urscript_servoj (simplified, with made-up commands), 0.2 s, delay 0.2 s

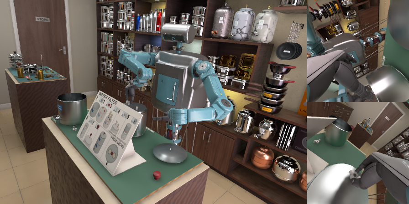R joints 102 -4 -102 82 -87 115 -2, 424 -27 207, 8 0 -100, -5 -100 0, 10, tips 14 29 124, 15 63 125, 7 45 65. L joints 44 51 -36 80 -48 108 11, 392 239 195, 14 -92 -37, 99 14 3, 71, tips 16 12 123, 15 -105 124, 6 -44 74. Torso joints 381. Base. Camera 1108 942 632, -64 -69 -34, -75 66 7
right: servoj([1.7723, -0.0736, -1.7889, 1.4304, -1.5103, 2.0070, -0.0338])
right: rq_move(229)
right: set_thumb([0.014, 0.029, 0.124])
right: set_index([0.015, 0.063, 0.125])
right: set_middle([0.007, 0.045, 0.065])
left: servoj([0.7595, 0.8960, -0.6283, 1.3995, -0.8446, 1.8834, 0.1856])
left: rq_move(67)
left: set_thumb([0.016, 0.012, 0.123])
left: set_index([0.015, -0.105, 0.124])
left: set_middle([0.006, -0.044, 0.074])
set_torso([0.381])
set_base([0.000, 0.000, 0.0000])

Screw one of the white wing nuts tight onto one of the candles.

right: servoj([1.7601, -0.0758, -1.7987, 1.4284, -1.5196, 1.9965, -0.0315])
right: rq_move(255)
right: set_thumb([0.015, 0.034, 0.123])
right: set_index([0.016, 0.059, 0.124])
left: rq_move(66)
left: set_thumb([0.015, 0.011, 0.123])
